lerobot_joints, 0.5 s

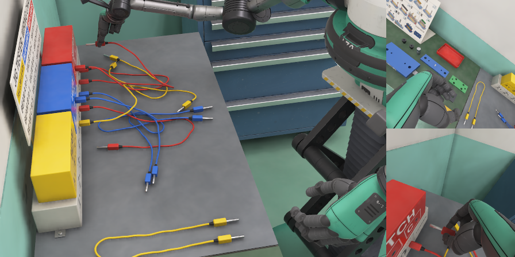R joints 29 43 13 64 -3 -74 89, 485 -712 116, 35 -12 -93, -28 -96 1, 2, tips 15 34 123, 16 58 125, 7 45 63, -10 42 56, -22 41 51. L joints 53 112 -52 127 119 -35 63, 422 304 318, 14 -81 -57, -81 -42 40, 25, tips 15 -26 124, 21 -67 126, 4 -67 125, -12 -68 122, -27 -69 109. Torso joints 271. Base. Camera 804 769 939, -30 -72 -62, -91 41 -3
{"right_j1.pos": 28.7, "right_j2.pos": 42.6, "right_j3.pos": 12.9, "right_j4.pos": 64.0, "right_j5.pos": -3.0, "right_j6.pos": -74.5, "right_j7.pos": 88.7, "right_grip.pos": 2, "right_thumb_x.pos": 15.4, "right_thumb_y.pos": 34.1, "right_thumb_z.pos": 123.4, "right_index_x.pos": 15.9, "right_index_y.pos": 57.5, "right_index_z.pos": 124.8, "right_middle_x.pos": 6.7, "right_middle_y.pos": 45.0, "right_middle_z.pos": 62.7, "right_ring_x.pos": -10.1, "right_ring_y.pos": 42.4, "right_ring_z.pos": 56.0, "right_little_x.pos": -21.8, "right_little_y.pos": 41.5, "right_little_z.pos": 50.9, "left_j1.pos": 53.1, "left_j2.pos": 112.2, "left_j3.pos": -52.0, "left_j4.pos": 126.7, "left_j5.pos": 118.7, "left_j6.pos": -35.4, "left_j7.pos": 63.3, "left_grip.pos": 26, "left_thumb_x.pos": 15.3, "left_thumb_y.pos": -26.4, "left_thumb_z.pos": 124.3, "left_index_x.pos": 21.0, "left_index_y.pos": -66.5, "left_index_z.pos": 125.6, "left_middle_x.pos": 4.1, "left_middle_y.pos": -66.9, "left_middle_z.pos": 125.4, "left_ring_x.pos": -12.4, "left_ring_y.pos": -67.6, "left_ring_z.pos": 121.6, "left_little_x.pos": -27.4, "left_little_y.pos": -69.4, "left_little_z.pos": 109.4, "t1.pos": 271.2, "forward.pos": 0.0, "left.pos": 0.0, "turn_left.pos": 0.0}

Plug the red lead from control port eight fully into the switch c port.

{"right_j1.pos": 31.9, "right_j2.pos": 42.6, "right_j3.pos": 11.4, "right_j4.pos": 60.5, "right_j5.pos": -3.1, "right_j6.pos": -73.5, "right_j7.pos": 87.3, "right_grip.pos": 0, "right_thumb_x.pos": 17.0, "right_thumb_y.pos": 48.1, "right_thumb_z.pos": 118.7, "right_index_x.pos": 18.8, "right_index_y.pos": 43.4, "right_index_z.pos": 119.5, "right_middle_x.pos": 6.7, "right_middle_y.pos": 45.0, "right_middle_z.pos": 62.5, "right_ring_x.pos": -10.6, "right_ring_y.pos": 41.9, "right_ring_z.pos": 56.5, "right_little_x.pos": -21.0, "right_little_y.pos": 40.7, "right_little_z.pos": 51.6, "left_j1.pos": 53.1, "left_j2.pos": 112.2, "left_j3.pos": -52.1, "left_j4.pos": 126.8, "left_j5.pos": 118.7, "left_j6.pos": -35.4, "left_j7.pos": 63.2, "left_grip.pos": 27, "left_thumb_x.pos": 15.3, "left_thumb_y.pos": -26.5, "left_thumb_z.pos": 124.4, "left_index_x.pos": 20.9, "left_index_y.pos": -66.5, "left_index_z.pos": 125.6, "left_middle_x.pos": 4.1, "left_middle_y.pos": -67.3, "left_middle_z.pos": 125.4, "left_ring_x.pos": -12.4, "left_ring_y.pos": -67.5, "left_ring_z.pos": 121.7, "left_little_x.pos": -27.3, "left_little_y.pos": -69.8, "left_little_z.pos": 109.4, "t1.pos": 271.2, "forward.pos": 0.0, "left.pos": 0.0, "turn_left.pos": 0.0}
